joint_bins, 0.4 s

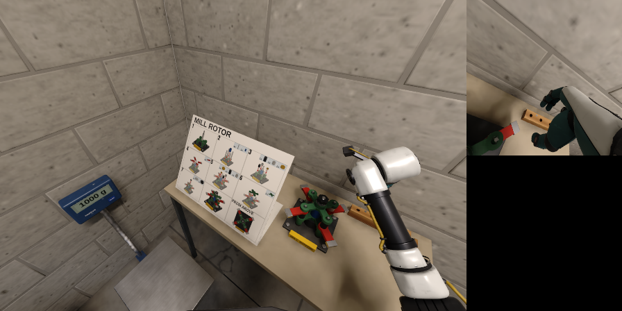R joints 16 39 110 12 -99 50, 456 -467 202, 0 0 -100, 68 -73 0, 53, tips 15 13 125, 24 80 126, 7 81 125, -10 40 66, -22 40 59. Torso joints 434. Base. Camera 77 -9 696, 76 -3 -65, -4 -100 0

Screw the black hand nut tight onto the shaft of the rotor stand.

done
